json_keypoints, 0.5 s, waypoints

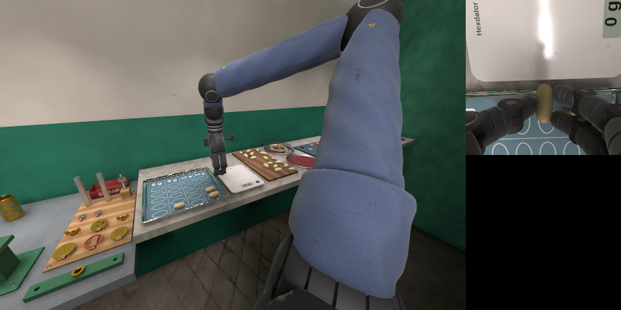R 510 -562 75, -1 -2 -100, -82 57 0, 15, tips 0 -19 176, 15 18 178, -15 19 178. Base. Head -56 22. Camera 104 -83 406, 51 -77 -38, -83 -56 0
{"arm": {"points": [510.5, -560.3, 195.1, 523.9, -572.0, 75.2, 495.3, -552.4, 75.1], "thumb": [0.0, -18.6, 176.2], "index": [15.2, 18.3, 177.9], "middle": [-15.2, 18.9, 177.6]}, "base": [0.0, 0.0, 0.000], "head": [-0.980, 0.388]}

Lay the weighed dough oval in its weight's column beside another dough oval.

{"arm": {"points": [537.4, -514.9, 152.8, 545.8, -520.7, 32.8, 528.3, -511.1, 32.8], "thumb": [0.0, -14.6, 174.6], "index": [15.2, 15.1, 177.0], "middle": [-15.2, 16.3, 176.7]}}
